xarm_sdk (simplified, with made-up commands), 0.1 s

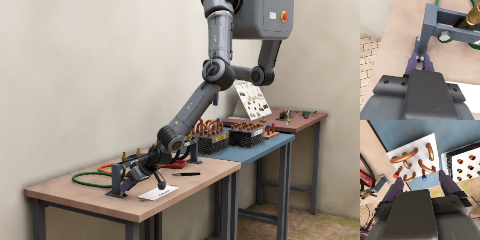R 476 -327 254, 0 0 -100, 0 -100 0, 94. L 221 569 40, 72 13 -69, 16 -99 -3, 20. Base. Camera -1073 1828 592, 62 -76 -16, -77 -63 1
right.set_servo_cartesian([475.6, -327.1, 254.3, 180.0, 0.0, 0.0])
right.set_gripper_position(850)
left.set_servo_cartesian([220.6, 568.7, 40.3, -177.6, -46.7, 7.2])
left.set_gripper_position(184)
base.move(0.0, 0.0, 0.0)

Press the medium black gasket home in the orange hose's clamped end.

right.set_servo_cartesian([475.6, -327.0, 254.3, 180.0, 0.0, 0.0])
left.set_servo_cartesian([222.1, 568.6, 37.3, -177.6, -46.7, 7.2])
base.move(0.2, -0.1, 0.0)
